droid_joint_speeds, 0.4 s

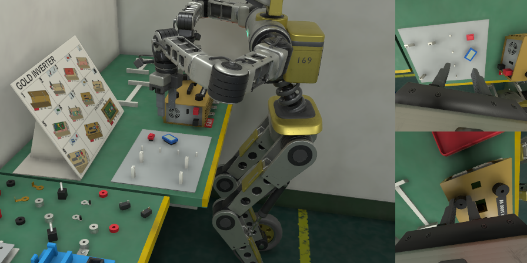R joints 86 44 -87 128 88 -92 8, 327 -131 92, 0 0 -100, -97 24 0, 25. L joints 99 66 -91 124 97 -94 -147, 354 253 137, 0 0 -100, -43 -90 0, 50. Torso joints 352. Base. Camera 226 1440 710, 2 -88 -48, -100 -4 3

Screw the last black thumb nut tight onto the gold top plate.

[-0.06, 0.01, 0.03, 0.02, -0.06, 0.00, 2.10, 1.00, -0.02, 0.00, -0.01, 0.00, -0.02, 0.02, 0.00, 0.54, 0.008, 0.000, 0.000, 0.000]
